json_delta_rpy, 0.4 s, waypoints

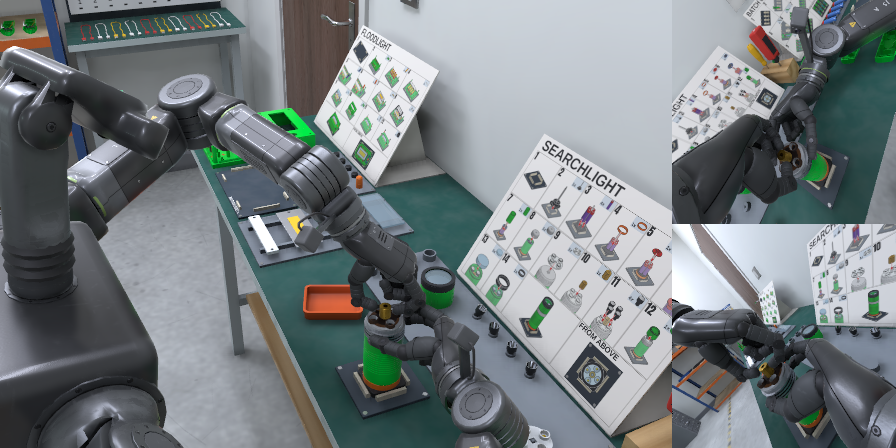R 466 -47 913, -40 88 -25, 91 42 2, 49, tips 19 16 124, 29 80 125, 5 80 125, -10 43 56, -22 42 51. L 465 -36 938, 0 1 -100, -71 71 1, 11, tips 17 -29 106, 18 -65 107, 7 -44 74, -10 -41 66, -21 -39 59. Base. Camera 33 -610 1533, 44 72 -53, 85 -52 0

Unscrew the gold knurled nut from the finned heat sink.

{"right": {"position": {"x": -0.3, "y": -0.3, "z": -7.0}, "rotation": {"roll": -0.9, "pitch": 0.8, "yaw": 0.1}, "grip": 0.36, "thumb": {"thumb_x": 1.7, "thumb_y": 47.8, "thumb_z": -19.0}, "index": {"index_x": -7.3, "index_y": -26.3, "index_z": -6.0}, "middle": {"middle_x": 0.7, "middle_y": -26.0, "middle_z": -8.3}, "ring": {"ring_x": -0.3, "ring_y": -0.5, "ring_z": 0.3}, "little": {"little_x": 0.4, "little_y": 0.0, "little_z": 0.1}}, "left": {"position": {"x": 1.2, "y": -2.3, "z": -0.1}, "rotation": {"roll": -0.1, "pitch": 0.3, "yaw": -43.4}, "thumb": {"thumb_x": -0.1, "thumb_y": 0.5, "thumb_z": -0.4}, "index": {"index_x": -0.1, "index_y": 0.3, "index_z": 0.0}, "middle": {"middle_x": 0.0, "middle_y": -0.1, "middle_z": 0.2}, "ring": {"ring_x": 0.0, "ring_y": -0.2, "ring_z": 0.4}, "little": {"little_x": 0.5, "little_y": 0.0, "little_z": 0.1}}, "base": {"forward": -0.1, "left": -0.1, "turn_left": 0.0}}
